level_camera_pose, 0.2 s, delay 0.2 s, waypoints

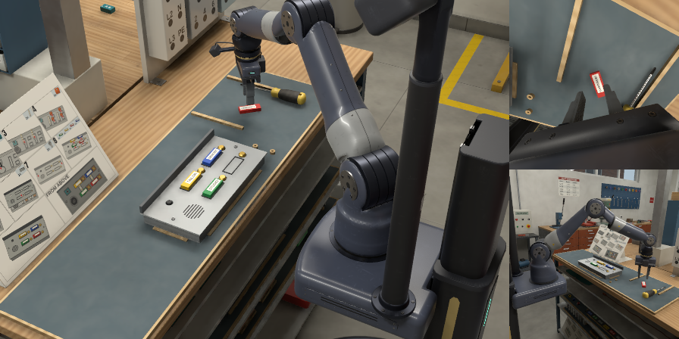R -35 1225 1776, 0 100 -1, -19 1 98, 37. Base. Camera 1293, -1 64 77, 100 2 0
R491806694500600499481501598037 B500500500

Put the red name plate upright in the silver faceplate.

R492811696500600500478500598037 B500499500
